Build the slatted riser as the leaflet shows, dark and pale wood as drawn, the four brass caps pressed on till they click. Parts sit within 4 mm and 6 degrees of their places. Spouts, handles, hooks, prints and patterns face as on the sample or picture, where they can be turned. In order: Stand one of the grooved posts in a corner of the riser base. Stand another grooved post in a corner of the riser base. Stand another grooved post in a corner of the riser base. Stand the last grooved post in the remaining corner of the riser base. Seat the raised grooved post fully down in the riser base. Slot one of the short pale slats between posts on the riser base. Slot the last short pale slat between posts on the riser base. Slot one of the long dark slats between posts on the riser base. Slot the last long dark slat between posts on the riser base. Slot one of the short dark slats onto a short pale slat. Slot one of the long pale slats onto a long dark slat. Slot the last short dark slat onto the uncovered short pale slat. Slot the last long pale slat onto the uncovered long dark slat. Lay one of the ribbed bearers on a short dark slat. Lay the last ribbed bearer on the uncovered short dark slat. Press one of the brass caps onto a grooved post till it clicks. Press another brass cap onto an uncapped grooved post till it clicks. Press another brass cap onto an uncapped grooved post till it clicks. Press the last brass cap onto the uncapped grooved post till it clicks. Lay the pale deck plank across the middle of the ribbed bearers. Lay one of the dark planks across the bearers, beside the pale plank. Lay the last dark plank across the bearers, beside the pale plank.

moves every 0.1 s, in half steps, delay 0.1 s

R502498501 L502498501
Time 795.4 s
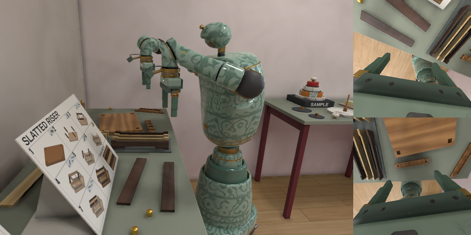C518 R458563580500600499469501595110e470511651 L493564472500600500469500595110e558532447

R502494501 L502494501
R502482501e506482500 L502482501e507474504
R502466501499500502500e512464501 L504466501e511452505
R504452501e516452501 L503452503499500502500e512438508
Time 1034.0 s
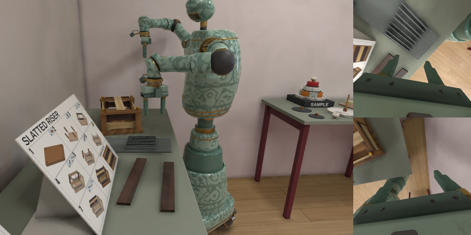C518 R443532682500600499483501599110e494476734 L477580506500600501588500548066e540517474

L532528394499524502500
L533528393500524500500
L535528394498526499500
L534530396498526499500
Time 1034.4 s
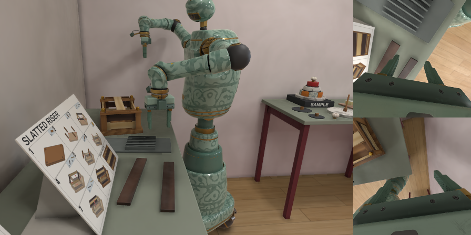C518 R443532683500600499483501599110e494476734 L484587483500600501595500532066e552512474

L532530394499526502500
L532528397499524502500
L531526402500522500500
L528526409498522499500
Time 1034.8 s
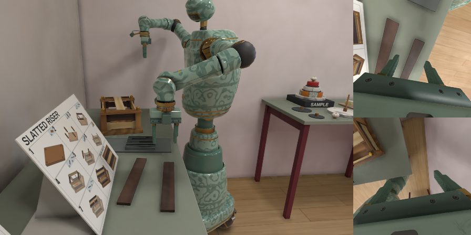C518 R443532682500600499483501599110e494476734 L491593461500600501599500514066e557510474

L521524430497518500500
L514518455499512502500
L506512477500506500500
L501506493
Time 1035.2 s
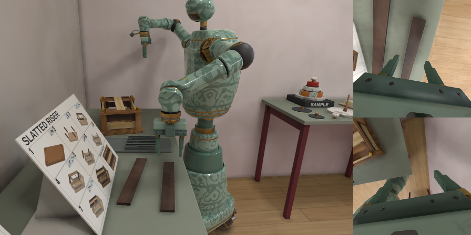C518 R443532682500600499483501599110e494476734 L495598447499600501600500503066e556511474

L500504500
hold
hold
hold
L499508492
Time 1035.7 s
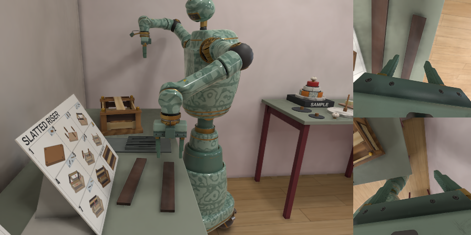C518 R443532683500600499483501599110e494476734 L495599447500600500600500503066e555512474

L500520482
L500540469
L499554460
L499562466
